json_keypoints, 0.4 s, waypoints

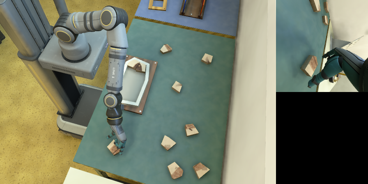R 384 -382 45, -30 -46 -83, 84 -55 0, 56, tips 13 -8 104, 13 85 105, 5 37 62. Base. Camera 561 -627 1025, -13 47 -87, 96 27 0
{"arm": {"points": [420.6, -326.4, 145.0, 352.5, -361.3, 45.1, 415.9, -403.0, 45.2], "thumb": [12.5, -7.5, 104.2], "index": [13.0, 85.0, 105.2], "middle": [5.2, 36.8, 62.2]}, "base": [0.0, 0.0, 0.000]}

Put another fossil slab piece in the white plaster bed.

{"arm": {"points": [421.3, -327.1, 136.8, 356.4, -364.0, 36.9, 412.9, -401.6, 37.1], "thumb": [12.5, -2.0, 104.2], "index": [13.0, 81.5, 105.2], "middle": [5.2, 36.9, 62.3]}}
